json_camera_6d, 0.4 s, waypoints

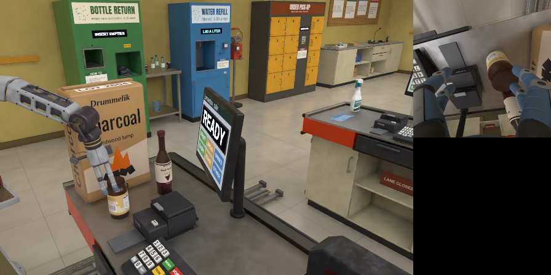R -367 163 1146, 17 89 43, -42 -33 85, 110, tips 18 -63 147, 18 63 146, -18 63 147, -18 -63 146. Base. Camera 1628, -1 -93 -37
{"arm": {"position": [-0.367, 0.163, 1.146], "rotation": [-0.891, 0.323, -0.319, -0.422, -0.329, 0.845], "gripper": 0.110, "thumb": [0.018, -0.063, 0.147], "index": [0.018, 0.063, 0.146], "middle": [-0.018, 0.063, 0.147], "ring": [-0.018, -0.063, 0.146]}, "base": [0.000, 0.000, 0.000]}

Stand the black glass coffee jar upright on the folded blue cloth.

{"arm": {"position": [-0.362, 0.143, 1.213], "rotation": [-0.689, 0.450, -0.568, -0.709, -0.252, 0.659], "gripper": 0.110, "thumb": [0.018, -0.063, 0.147], "index": [0.018, 0.063, 0.146], "middle": [-0.018, 0.063, 0.147], "ring": [-0.018, -0.063, 0.146]}, "base": [0.000, 0.000, 0.000]}
